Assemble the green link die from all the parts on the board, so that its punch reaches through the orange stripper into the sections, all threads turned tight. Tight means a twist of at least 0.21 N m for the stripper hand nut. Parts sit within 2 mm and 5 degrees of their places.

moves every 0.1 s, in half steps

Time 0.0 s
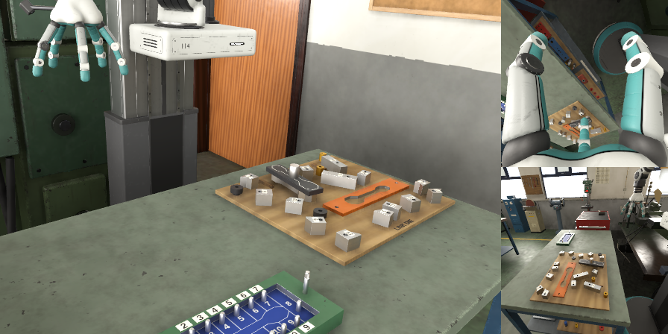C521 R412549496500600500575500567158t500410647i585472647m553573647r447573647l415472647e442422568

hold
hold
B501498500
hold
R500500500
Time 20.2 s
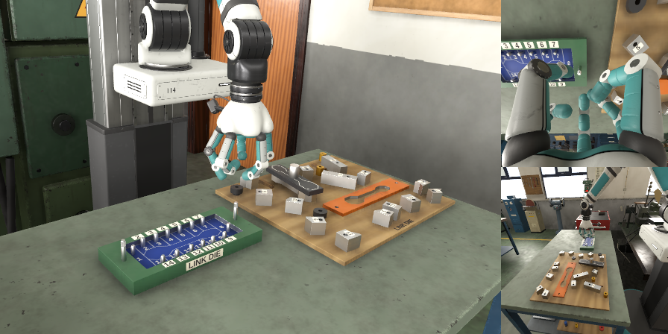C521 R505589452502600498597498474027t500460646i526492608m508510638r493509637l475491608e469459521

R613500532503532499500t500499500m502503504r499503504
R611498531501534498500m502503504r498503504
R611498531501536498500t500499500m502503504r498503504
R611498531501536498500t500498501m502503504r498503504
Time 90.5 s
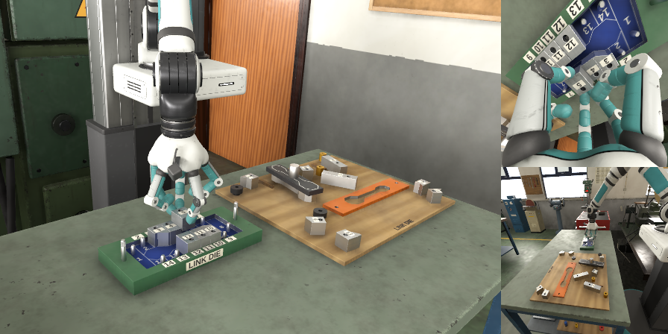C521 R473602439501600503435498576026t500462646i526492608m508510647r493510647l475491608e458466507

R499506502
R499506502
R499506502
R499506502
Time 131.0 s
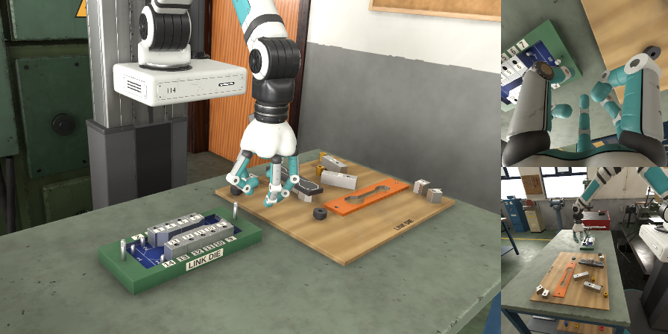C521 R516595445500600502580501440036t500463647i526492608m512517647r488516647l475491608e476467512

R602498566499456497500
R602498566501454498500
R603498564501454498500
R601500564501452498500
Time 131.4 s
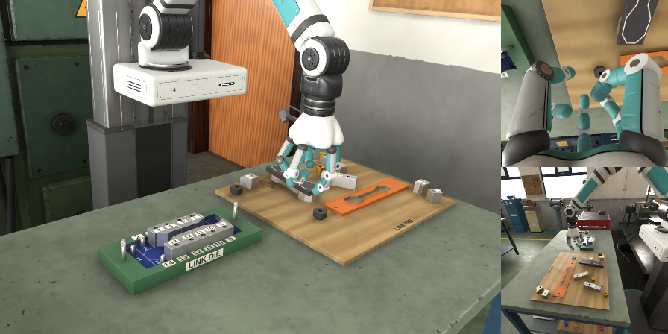C521 R539595460500600501596500471036t500463647i526492608m512517647r488516647l475491608e486468519

R601498564498452499500
R601498566498454499500
R601498566501456498500
R601498564501456498500
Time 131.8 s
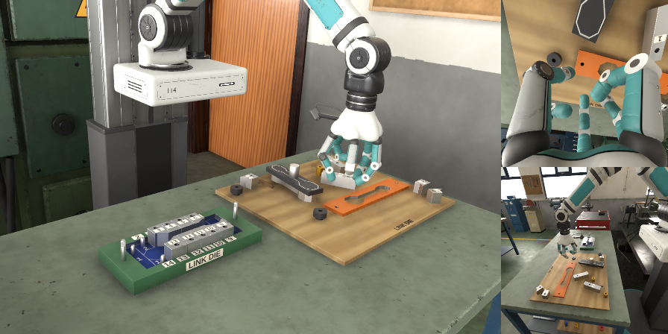C521 R562595474500600501600500507036t500463647i526492608m512517647r488516647l475491608e497472525

R601498564500456500500
R601498564498458499500
R601498564499460497500
R601498564501462498500
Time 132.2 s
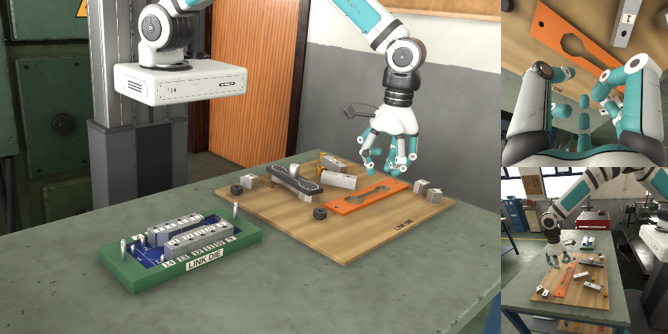C521 R586595488500600500592500539036t500463647i526492608m512517647r488516647l475491608e508480531

R601498564501466498500
R598502562501470498500
R590508559501476498500
R573518548501484498500
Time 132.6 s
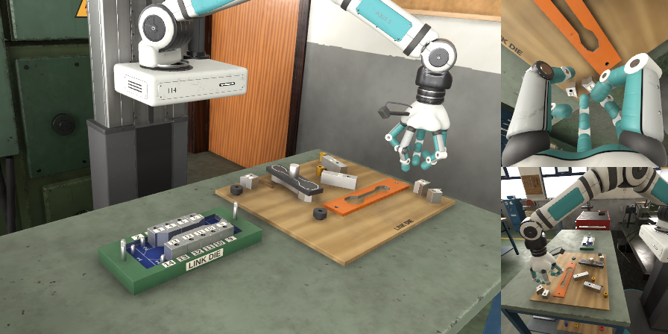C521 R608596502500600500581500559036t500463647i526492608m512517647r488516647l475491608e520493536

R553526535501490498500
R527526518
R506522507
R498510499498500499500
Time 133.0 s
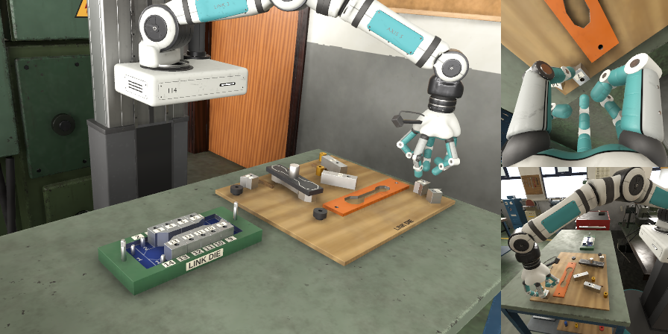C521 R616602507500600500578500563036t500463647i526492608m512517647r488516647l475491608e525503538

R496500498
hold
hold
hold
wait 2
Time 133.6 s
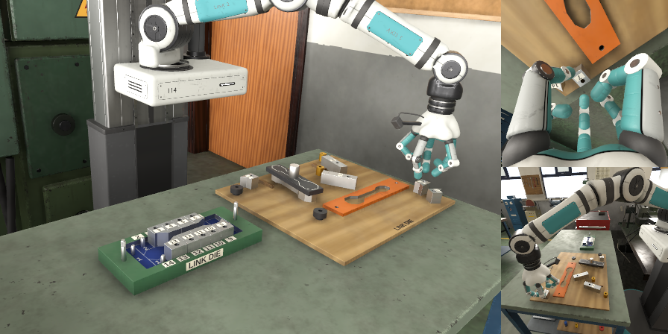C521 R616602507500600500578500563036t500463647i526492608m512517647r488516647l475491608e525503538

R496496500
hold
R496498498
R496498498
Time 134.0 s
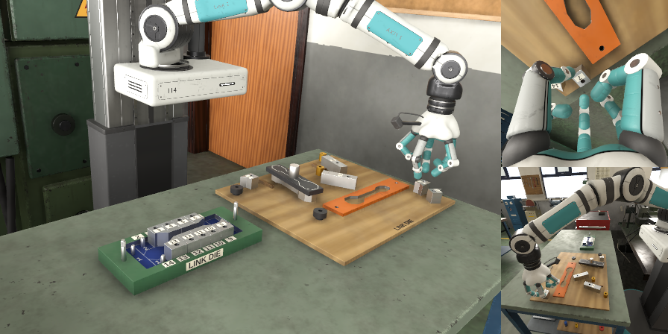C521 R615602507500600500578500563036t500463647i526492608m512517647r488516647l475491608e525503538

hold
R497502501
R497510501501498498500
R497518501
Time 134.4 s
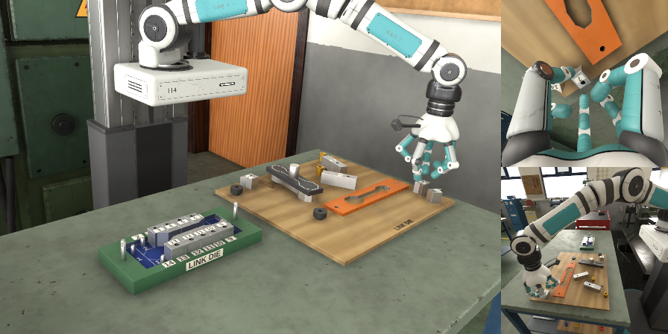C521 R616604507500600500577500563036t500463647i526492608m512517647r488516647l475491608e525503538

R497524501500500500500
R497526501
R497522501
R497512501
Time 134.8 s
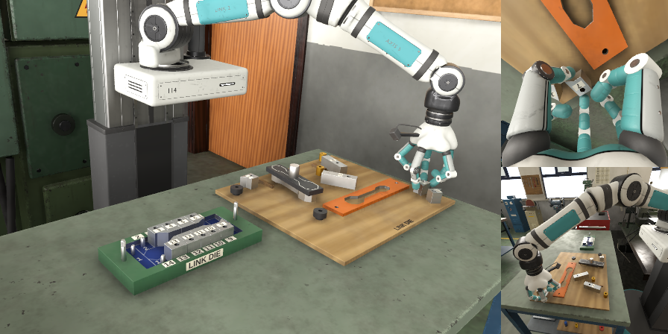C521 R616609507500600500577500563036t500463647i526492608m512517647r488516647l475491608e526507537

hold
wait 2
Rt500507500m495494500r505494500
hold
Rm495494500r505494499
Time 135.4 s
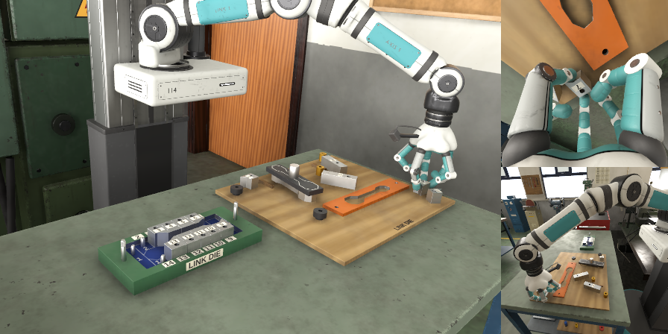C521 R616610507500600500577500563027t500467647i526492608m509513647r491513647l475491608e526507538

Rt500503500
Rt500503500m498497499r502496499
Rt500504499m498495498r503494498
Rt500505498m497494497r504492497
R496498500t500506497m497493497r505491496
Rt500507497m496493496r504491495
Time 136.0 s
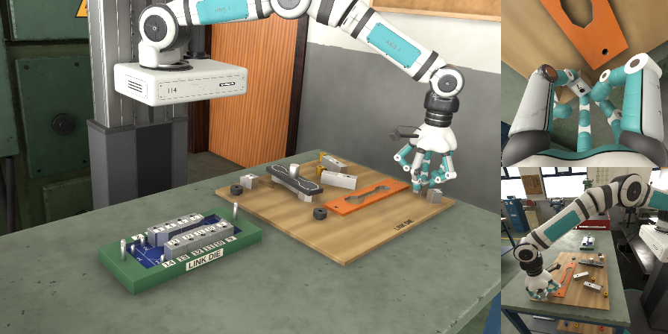C521 R616610507500600500577500563022t500468647i526492608m508510647r493510648l475491608e526507538

Rt500508496r504492494
hold
hold
R497486501
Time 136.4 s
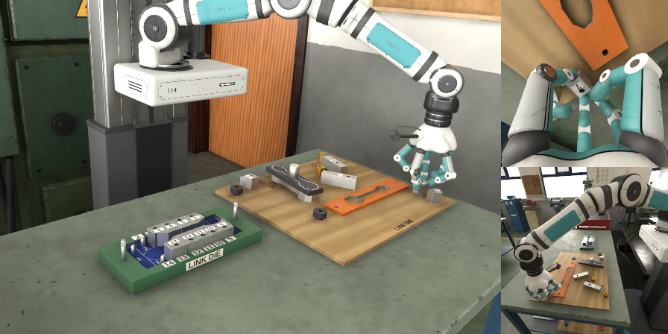C521 R616610507500600500577500563021t500468647i526492608m507509647r493509646l475491608e526507538

R496472500
R487452495500502500500
R472438488500508500500
R445436477500524500500
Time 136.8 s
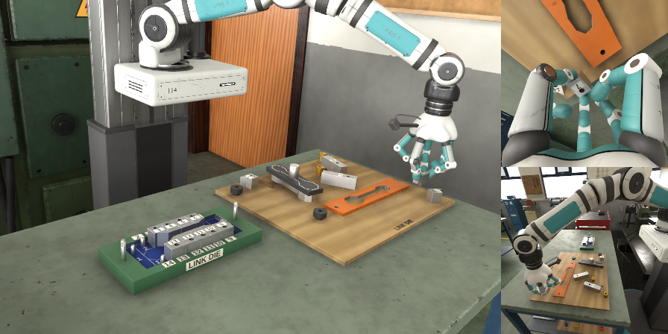C521 R613601506500600500579500561021t500468647i526492608m507509647r493509646l475491608e523499537

R421442467500542500500
R403458458500564500500
R397474455500582500500
R400486459502592501500
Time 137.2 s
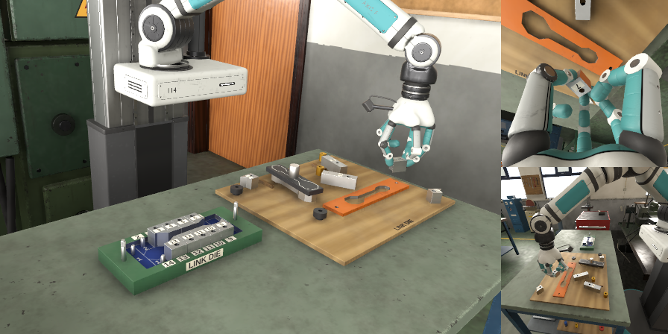C521 R593592497501600500598499519021t500468647i526492608m507509647r493509646l475491608e511481535

R409492462502596501500
R416496463499598502500
R418496464499598502500
R417496465500598500500
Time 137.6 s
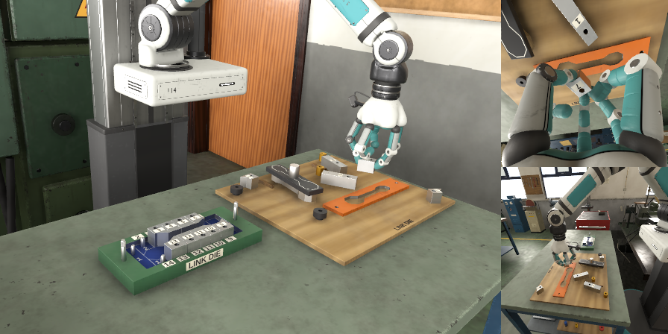C521 R575592489501600500585499447021t500468647i526492608m507509647r493509646l475491608e501471532

R417496465502598501500
R419496466501598503500
R419498464499600502500
R419498464500600500500
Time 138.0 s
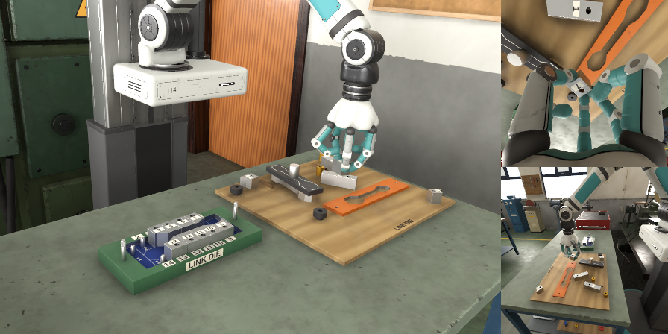C521 R557592481500600500525500403021t500468647i526492608m507509647r493509646l475491608e493466529

R419496466500598500500
R419496466500598500500
R421496467500598500500
R421498467499598502500
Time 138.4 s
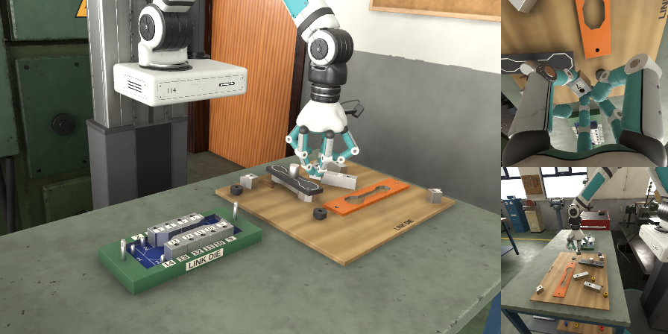C521 R540592473501600500452500412021t500468647i526492608m507509647r493509646l475491608e484462527

R421498467501598503500
R423498466500598500500
R423496466500598500500
R421498467500598500500
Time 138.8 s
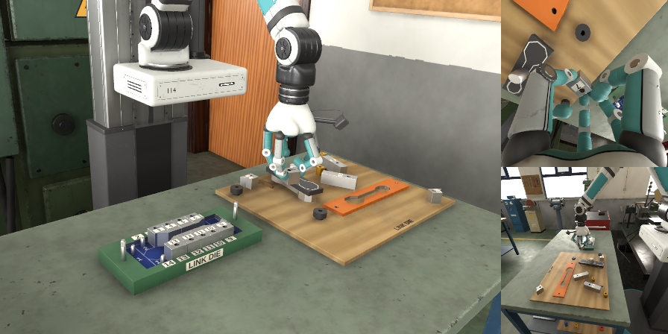C521 R523592466500600500405500469021t500468647i526492608m507509647r493509646l475491608e477459525

R419498466500600500500
R409498462499598502500
R403500458499596502500
R397506455500584500500
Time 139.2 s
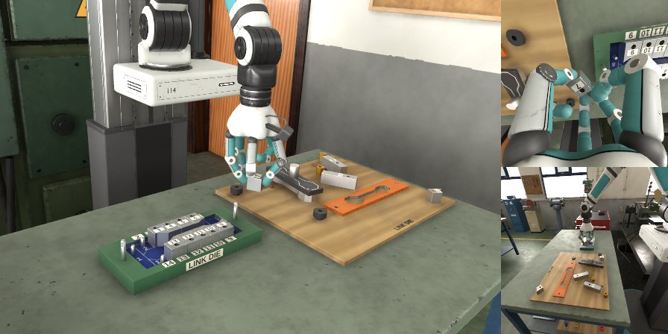C521 R503592457500600500410500543021t500468647i526492608m507509647r493509646l475491608e469458521

R399510456500568500500
R413518464499548502500
R435524473499528502500
R463524485499512502500
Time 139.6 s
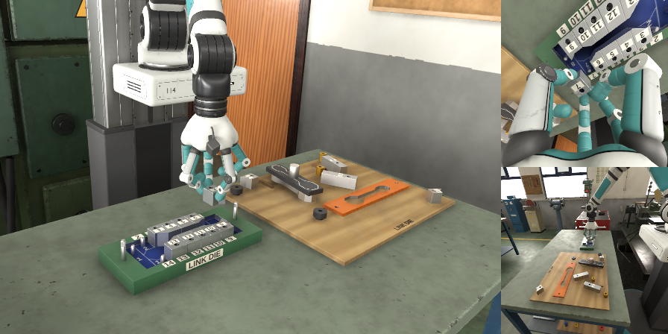C521 R484596449500600500433500574021t500468647i526492608m507509647r493509646l475491608e462460516

R484520496499504502500
hold
R499500502498500499500
hold
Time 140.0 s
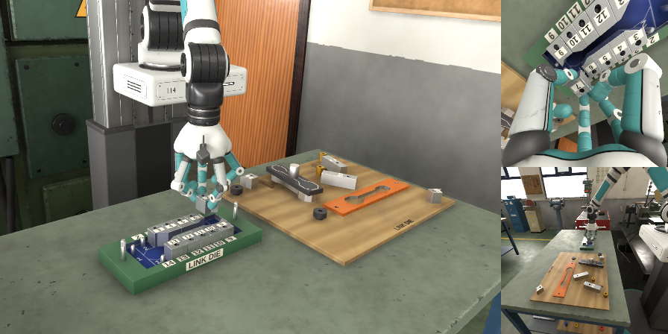C521 R483599448500600500434500575021t500468647i526492608m507509647r493509646l475491608e462461514

hold
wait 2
R501498503
hold
hold
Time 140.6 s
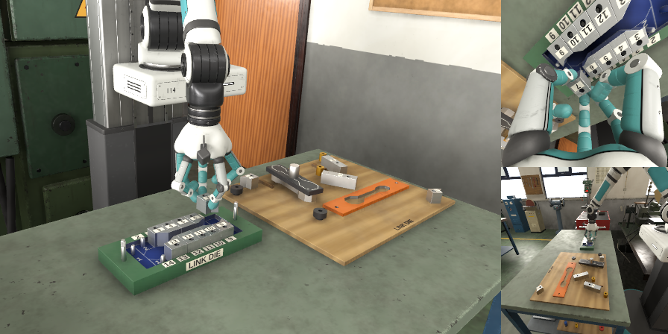C521 R483599448500600500434500575021t500468647i526492608m507509647r493509646l475491608e462461514

R499498502
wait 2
R499500502
R498504504
R498508504501502498500
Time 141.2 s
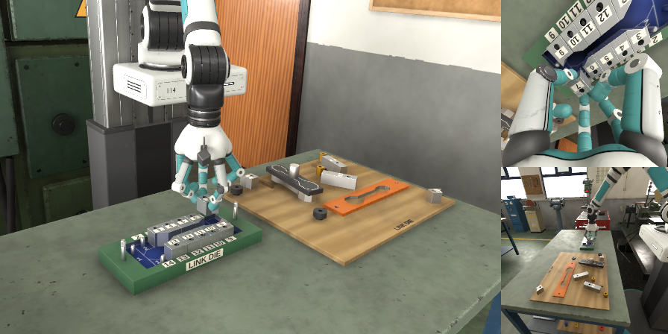C521 R483600448500600500434500575021t500468647i526492608m507509647r493509646l475491608e462462513

R497508503
R496508500
R496508500
R496508498
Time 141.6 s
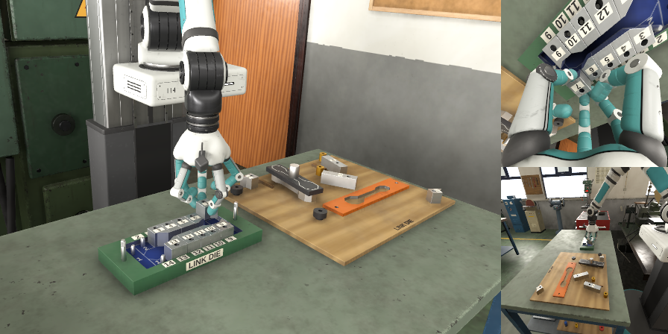C521 R482603448501600500435500576021t500468647i526492608m507509647r493509646l475491608e462463512

R498508499498500499500
R497508501
R499508502
R499506502
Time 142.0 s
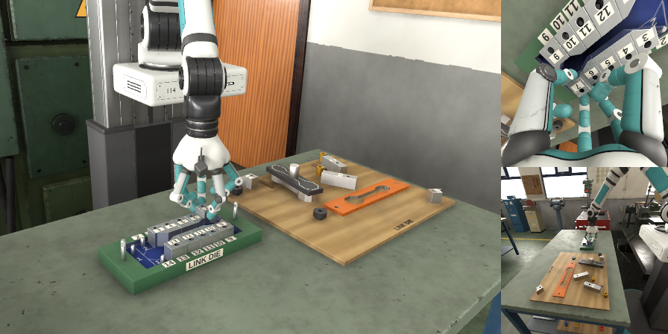C521 R482605448501600500435501576021t500468647i526492608m507509647r493509646l475491608e462464511

R499506502
R497506501
R499508502
R499508502
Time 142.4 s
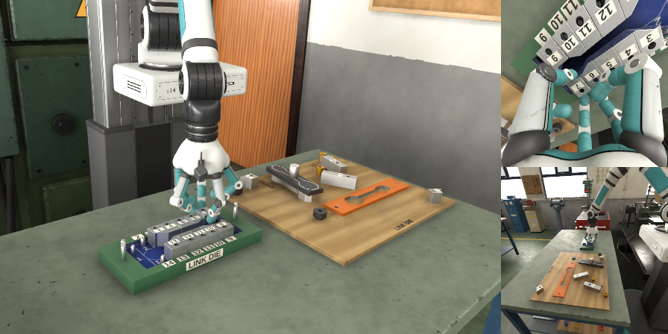C521 R482607448501600500435501576021t500468647i526492608m507509646r493509646l475491608e463465509

R499506502
R499504502
R499502502
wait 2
Rt500501500m505506500r495506500
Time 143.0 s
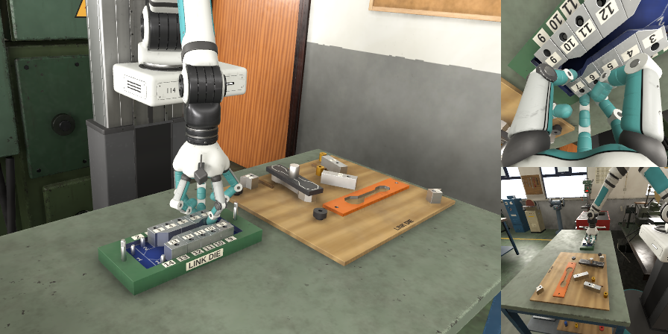C521 R482608448501600499435501576020t500468646i526492608m507509646r494509646l475491608e463466509

Rt500501500
Rm505506500r495506500
Rt500501500m505507500r495507500
Rt500501499m502503500r498503500
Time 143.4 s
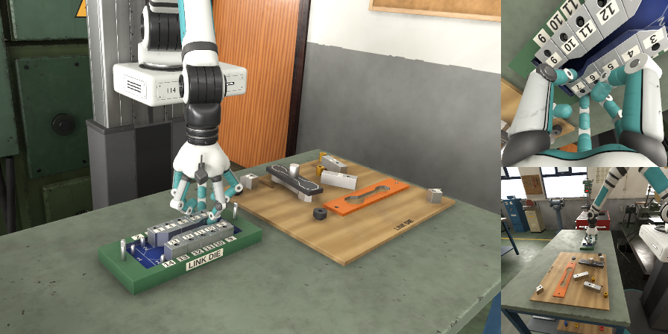C521 R483609448501600499435501576032t500467647i526492608m512515646r489515645l475491608e463466509

Rt500502499m500501500r500501500
Rm499499501r501499501
Rt500503499
Rt500504498m499499500r501499500
Rm498498500
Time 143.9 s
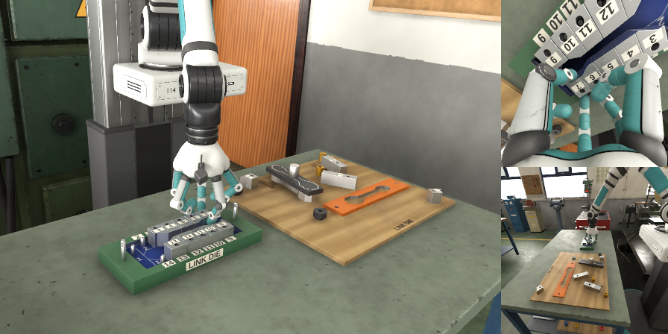C521 R482608448501600499435501576032t500468646i526492608m512516647r488516646l475491608e463466509

Rt500505498m498498500
Rt500505499m498498500
Rm500499500
R499490502t500504500m501500500
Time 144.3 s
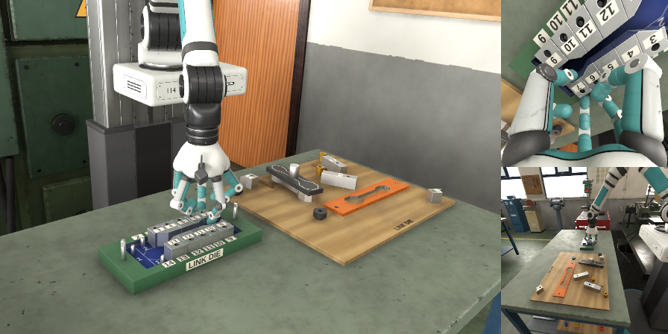C521 R483608448501600500435501576030t500468646i526492608m511514646r489516646l475491608e463466509

R498476504m503502500
R504458506500498500500m502502500
R516446509500494500500t500503499m501501500
R546448515500488500500t500499500
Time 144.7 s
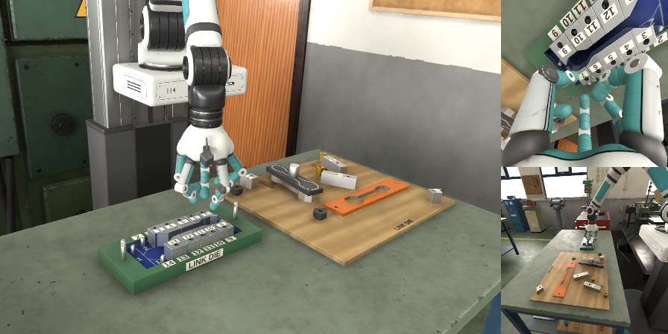C521 R485599449501600499432501574029t500471646i526492608m513515646r489516646l475491608e462462513

R574460524500480500500t500496500m499501500
R597476532500474500500t500495500r500500501
R610488537500472500500
R614494539500472500500r499500501
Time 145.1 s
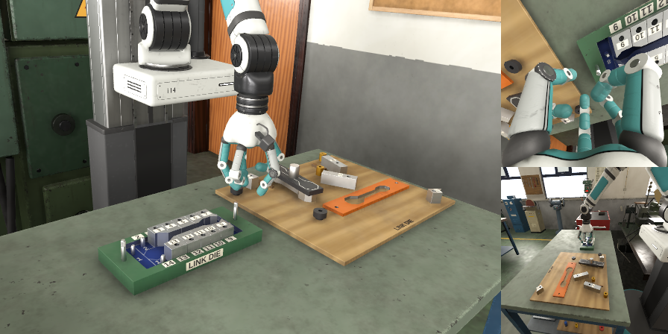C521 R508595456500600499419500559033t500466646i526492608m512516646r489516647l475491608e470460519

R613496540501472498500
R613498540501472498500
R614498539501472498500t500499500
R614500539501472498500
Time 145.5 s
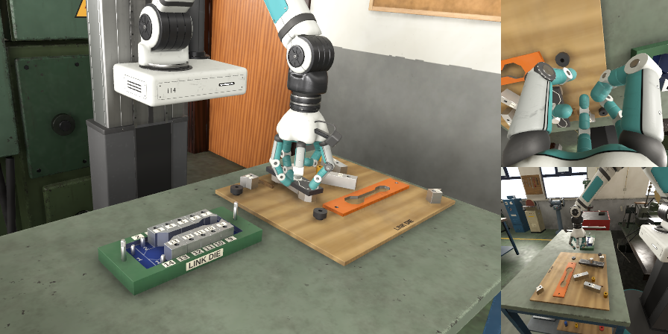C521 R534595465500600500408500540034t500466646i526492608m512516646r488516647l475491608e482463522

R612498538500474500500
R612498538500476500500
R612498538501476498500
R612498538501478498500
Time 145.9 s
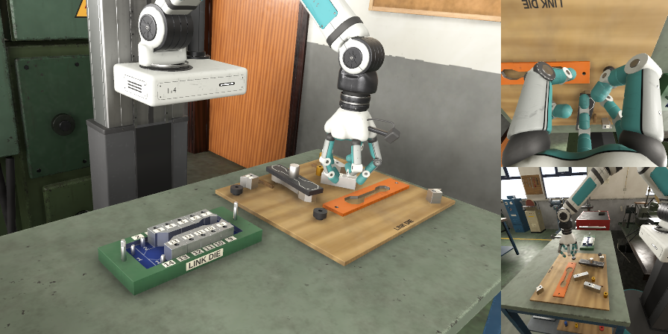C521 R559595474499600500402499522034t500465646i526492608m512516646r488516647l475491608e494470524

R612498538501478498500
R612498538501480498500
R612498538501482498500
R612498538499482497500
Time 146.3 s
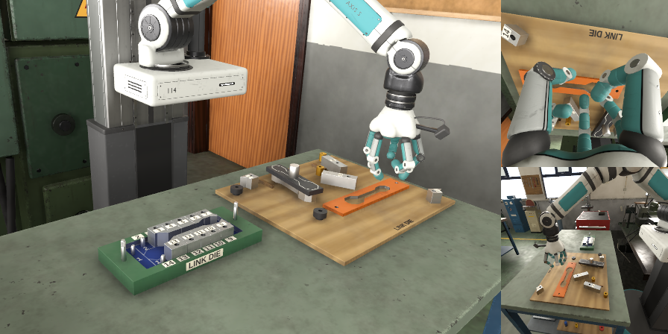C521 R585595482500600500400500507034t500465646i526492608m512516646r488516647l475491608e507480527

R612498538499482497500
R608502538501484498500
R600510535500486500500
R582518527500490500500
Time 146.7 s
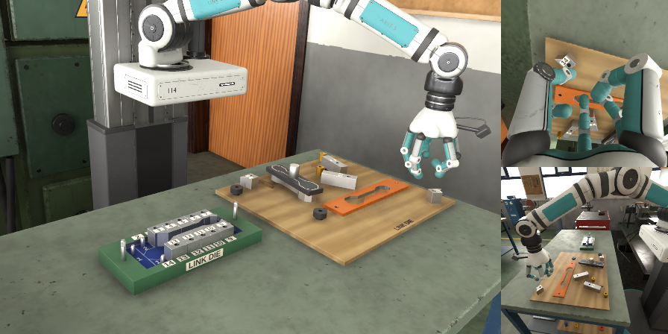C521 R609597490499600500400499495034t500465646i526492608m512516646r488516647l475491608e520498530

R559524520501494498500
R530524510
R507520503499498497500
R498510499
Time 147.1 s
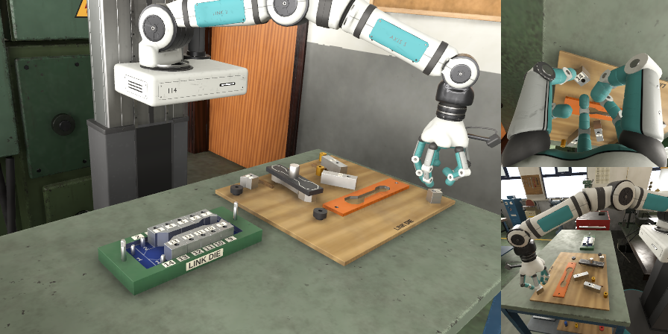C521 R615602492499600500400499493034t500465646i526492608m512516646r488516647l475491608e525511531

hold
hold
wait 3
R494496500
hold
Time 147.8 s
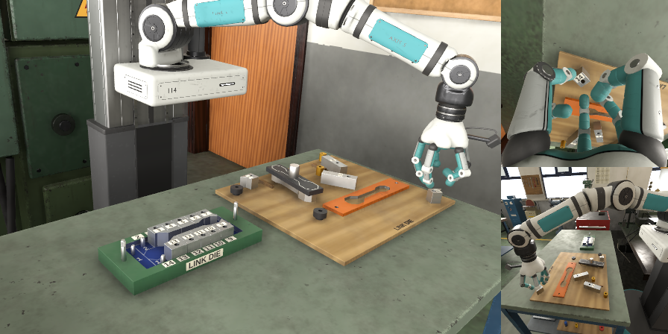C521 R615602492500600500400500493034t500465646i526492608m512516646r488516647l475491608e525511531

hold
hold
R495506502
R495516502
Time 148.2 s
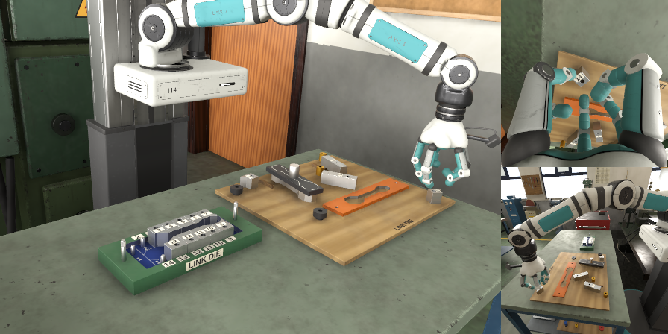C521 R614603492500600500400500493034t500465646i526492608m512516646r488516647l475491608e524510531

R497524501
R497526501
R497522501
R496516500
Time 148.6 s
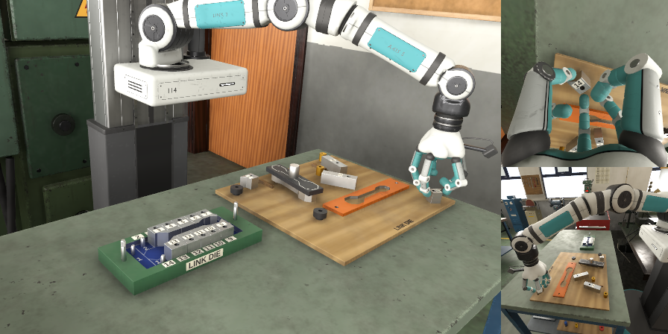C521 R614609492500600500400500493034t500465646i526492608m512516646r488516647l475491608e525514531

R496506500
R496500500
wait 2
Rt500511500m495494500r504495500
hold
